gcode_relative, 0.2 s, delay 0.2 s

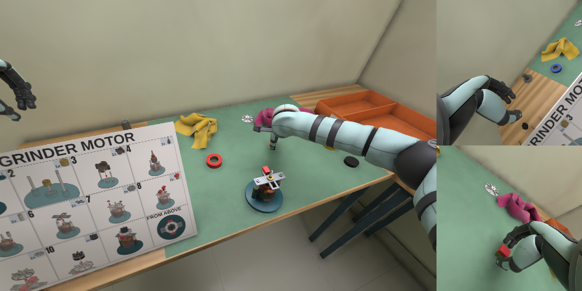R 670 -280 29, 0 -1 -100, 89 -45 0, 27, tips 13 20 104, 21 59 105, 5 59 105. L 484 307 327, 0 0 -100, -99 -12 0, 23, tips 13 -22 104, 20 -57 105, 5 -57 106. Base. Camera 176 -8 506, 72 -8 -69, -10 -99 2

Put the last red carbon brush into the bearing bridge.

T1 G91 G1 X0.0 Y0.0 Z0.0 A0.0 B0.0 C0.0 S17.8
T1 M100 (index) 0.6 -1.7 0.0
T1 M100 (middle) 0.0 -1.7 0.0
T2 G91 G1 X0.0 Y0.0 Z0.0 A0.0 B0.0 C0.0 S22.6
